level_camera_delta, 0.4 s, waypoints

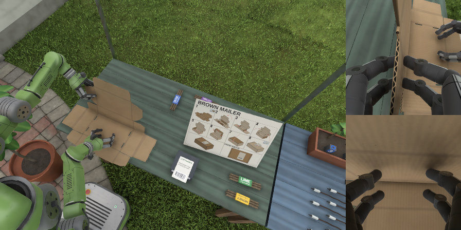R -339 1044 435, 30 66 69, -93 5 36, 65, tips 19 -39 146, 18 41 147, -18 39 146, -18 -39 146. L -408 934 626, 61 71 -35, -34 -17 -93, 0, tips 19 6 139, 18 -9 140, -18 -9 141, -18 4 138. Base. Camera 1079, 3 88 48, 100 -3 0

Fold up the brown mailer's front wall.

R485470459484467466480t500508500i500490500m500492500r500508501 L500502499499500500500t500493496i500513493m500519489r500483491 B500500500
